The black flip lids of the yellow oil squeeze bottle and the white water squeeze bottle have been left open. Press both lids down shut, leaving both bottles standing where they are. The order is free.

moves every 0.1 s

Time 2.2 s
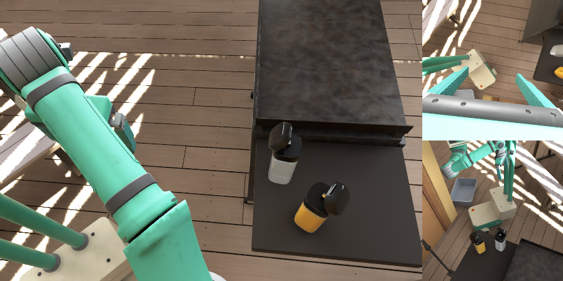C561 R432645331492599510599509493128e489608249

R500500500500500500460
R508503502502502499460
R522507505506505497460
R536512509509507495460
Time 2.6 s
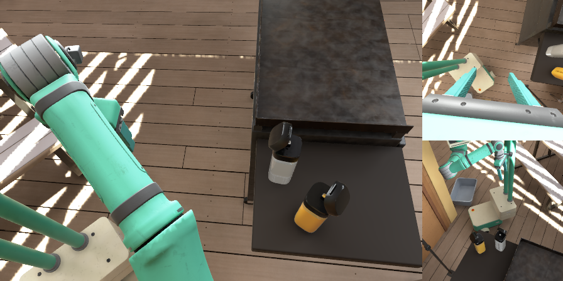C561 R438647333495599516599507489072e491609246

R545515512512509494460
R550517514514510493460e512518471
R552517513514511492460e512520471
R552517514514511492483e510519473
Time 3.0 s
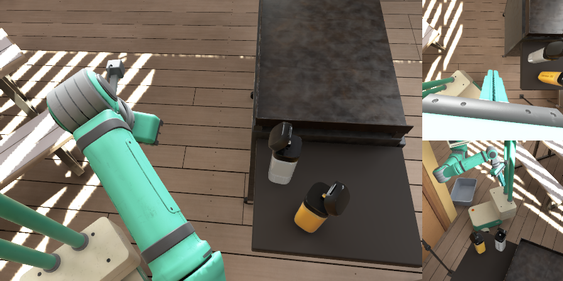C561 R459654339508594534597501475000e496615234

R552516513514511492500e509519473
R552517513514511492500e508521475
R552516513514511492500e507523477
R552516512514511492500
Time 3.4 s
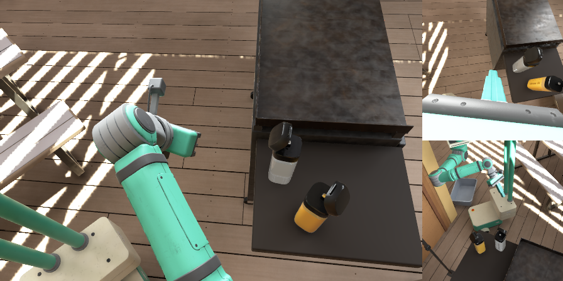C561 R481661345524584549591498459000e499624224

R552515512514511492500
R552515512515511492500
R552515512515511492500
R546514510513510493500
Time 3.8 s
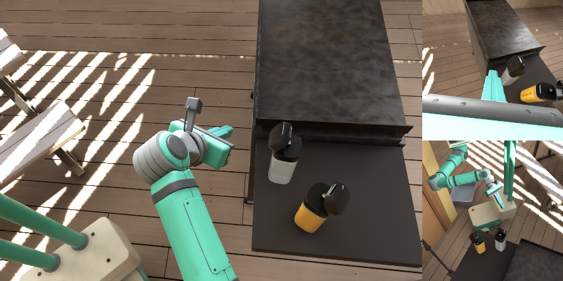C561 R503668351540569560584499445000e502635218

R537511508510508494500
R523506505506505496500
R509502502503502498500
R502500500
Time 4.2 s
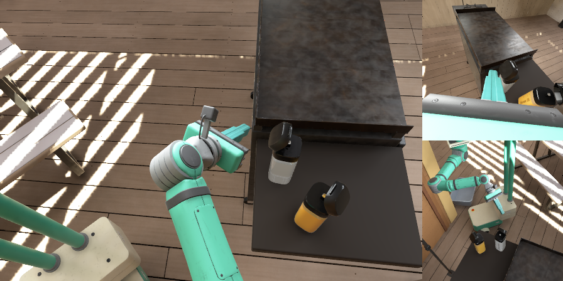C561 R511670353546563562580500440000e502642216

hold
hold
R506504503
R515512508
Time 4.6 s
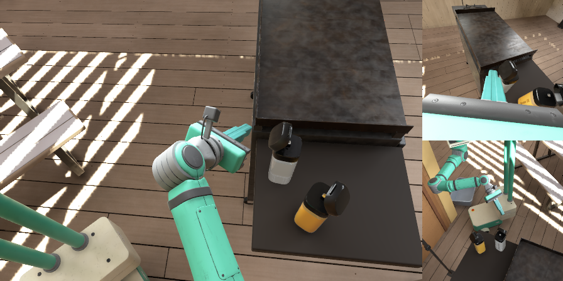C561 R513671354547563562580500440000e502642216

R522518512
R525520514
R526519513
R525519511
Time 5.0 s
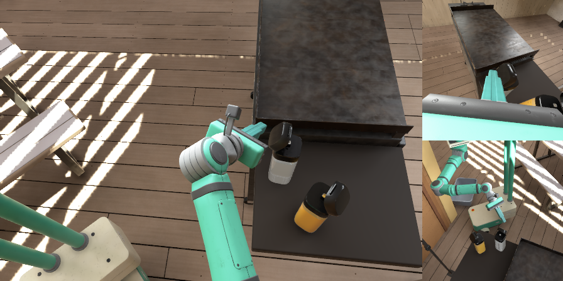C561 R523680360546563562580500440000e502648220

R524512506
R524504499
R524500494
R524501493
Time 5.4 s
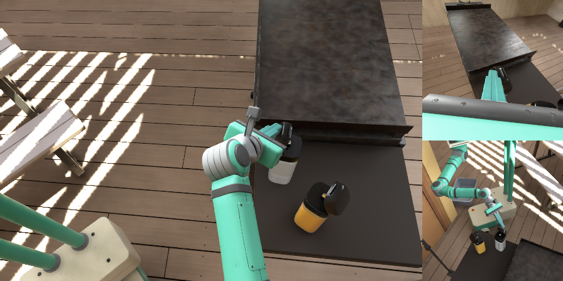C561 R533682360546563562580500440000e502650220

R523504493
R522508493
R520511493
R517512494
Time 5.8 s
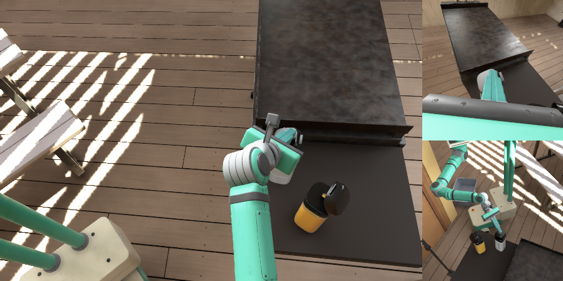C561 R543686358546563562580500440000e502652217

R512512496
R508511497
R506509498
R504507499
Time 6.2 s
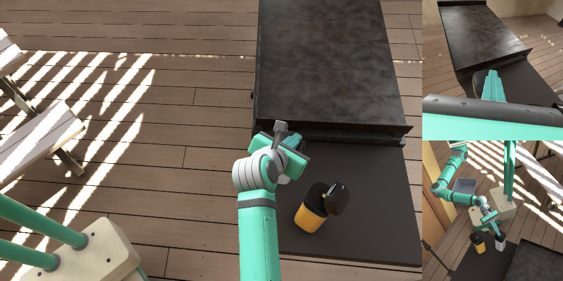C561 R546690357546563562580500440000e502655216

R502504500
hold
hold
R500498499
R501487497500501500500
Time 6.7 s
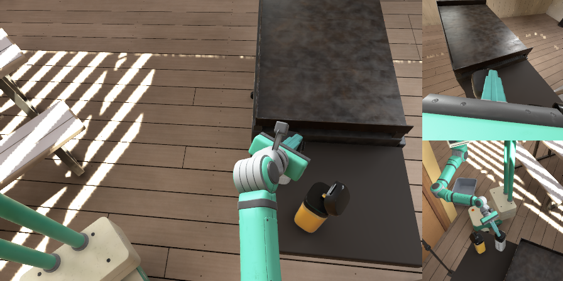C561 R547691357546563562580500440000e502656216

R504474493500503500500
R508467482500504500500
R513466469500505500500
R517472458500505500500e498481470
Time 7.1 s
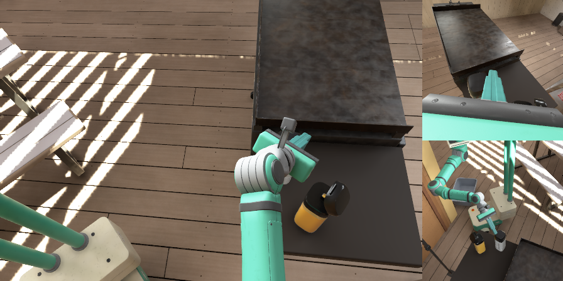C561 R550679349550563560577500436000e502649211

R519481454499505500500
R521488451499505500500
R520492451500505500500
R521497449500506500500
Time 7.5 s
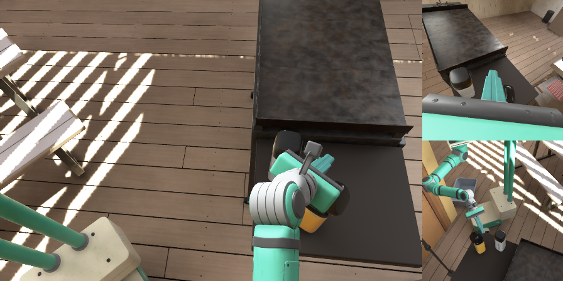C561 R559672329554563556572500430000e501645196

R520500451500505501500
R516502460500504501500
R512502471500503500500
R506501485
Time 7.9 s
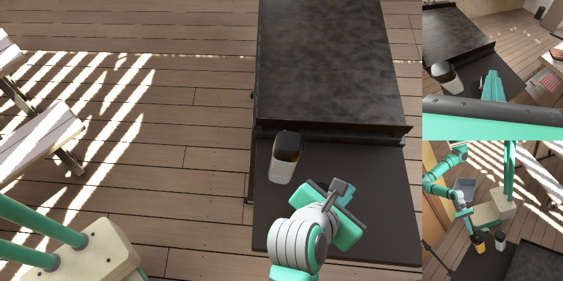C561 R567673312557563553567500426000e498647184

hold
hold
hold
R506510497
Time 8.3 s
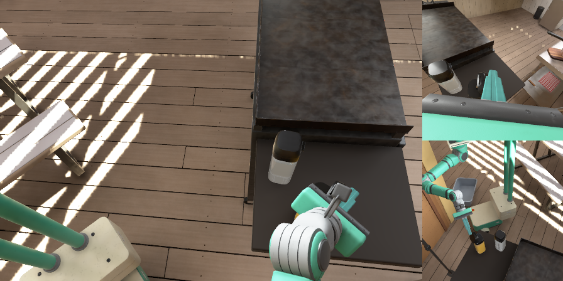C561 R567673311558563552567500426000e498647183

R511520495
R510524496
R504521501
R495511507
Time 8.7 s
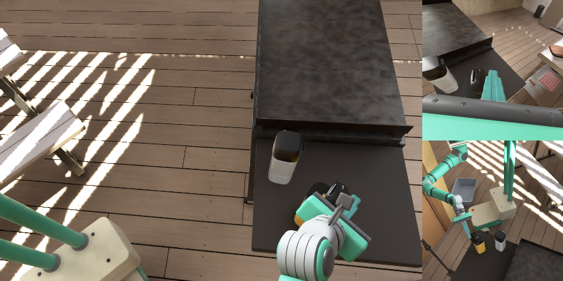C561 R571682310557563552567500426000e497652183

R486503512
R482501515
R483504515e503498509
R484507514
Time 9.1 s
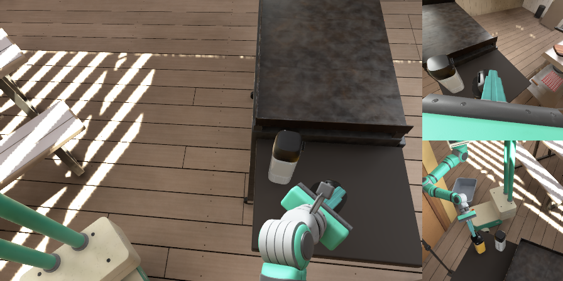C561 R563684316558563552567500426000e498653186

R485510512
R487512511
R490512509
R493511506
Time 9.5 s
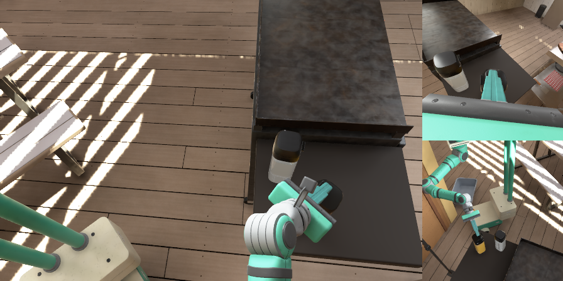C561 R558689320558563552567500426000e499656189

R494509504
R496507503
R498506502
hold
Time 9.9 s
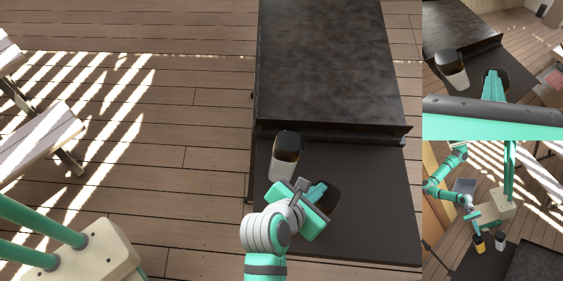C561 R557691321558563552567500426000e499658190

R500501500
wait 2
R497487497
R493472493499500500540
R485461487499500500540
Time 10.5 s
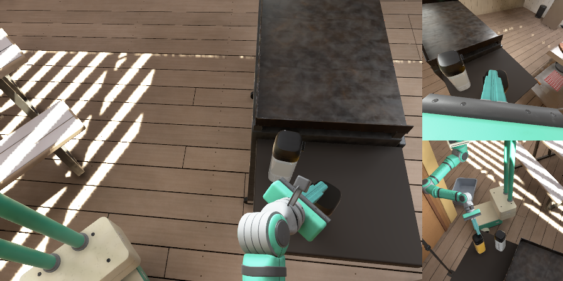C561 R555686320558563552567500426012e499655188

R478461481500500500540
R473462476500501500540
R470466475500500501540e491476476
R473474478500500501540e491480478
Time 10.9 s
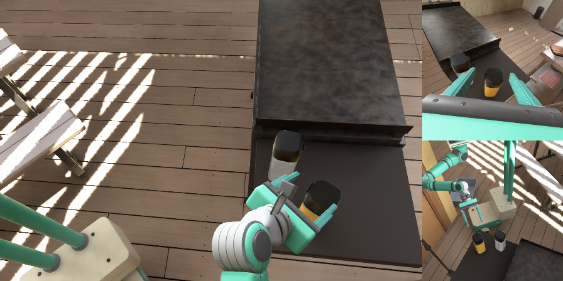C561 R545670311558563552567500426092e496645179

R480482482500500500536
R489491491
R496497496
hold
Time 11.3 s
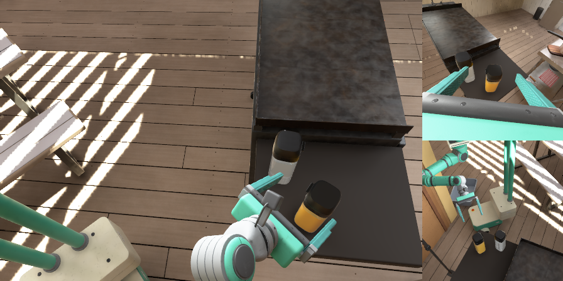C561 R539665306558563552567500426128e494642174

hold
hold
hold
hold
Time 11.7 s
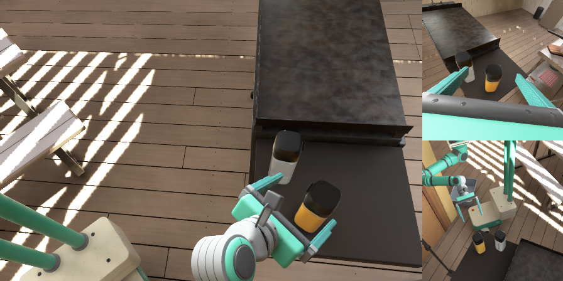C561 R539665306558563552567500426128e494642174

hold
hold
hold
hold
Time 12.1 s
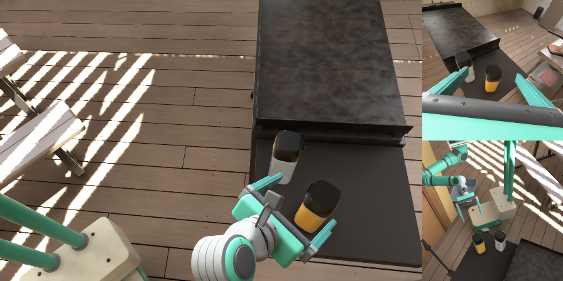C561 R539665306558563552567500426128e494642174

done
